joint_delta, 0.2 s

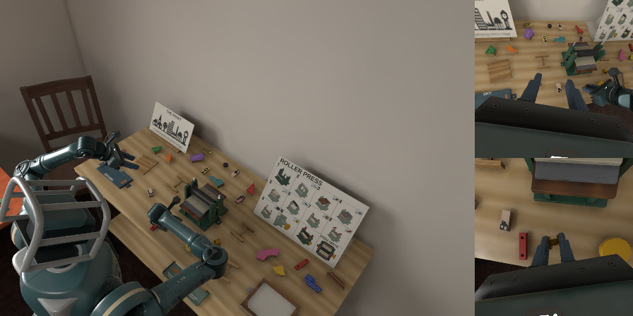R joints 82 10 -94 101 -123 78 75, 451 65 53, 40 15 -91, 34 -94 -1, 20. L joints 58 73 -28 128 -100 80 29, 451 276 281, 66 -25 -70, -35 -94 0, 47. Torso joints 355. Base. Camera -66 -662 1298, 57 44 -69, 65 -76 5

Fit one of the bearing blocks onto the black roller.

R539507540502550534483480 B500500500
